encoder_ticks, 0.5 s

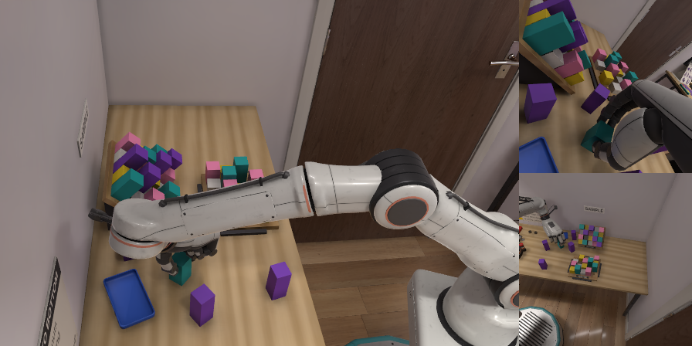R joints -15 51 60 -69 112 91, 713 40 69, -2 -4 -100, -29 -96 4, 30, tips 22 40 176, 33 91 178, 9 91 177, -14 57 89, -30 56 80. Torso joints 457. Base. Camera 511 641 892, 8 -75 -66, -97 -20 12
1876,2630,2732,1264,3323,3082,30,22,40,176,33,91,178,9,91,177,-14,57,89,-30,56,80,457,0,0,2048

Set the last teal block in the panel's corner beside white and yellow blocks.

1916,2430,2993,1289,3111,3071,15,24,71,165,32,75,173,8,76,171,-14,58,81,-30,58,74,457,0,0,2048
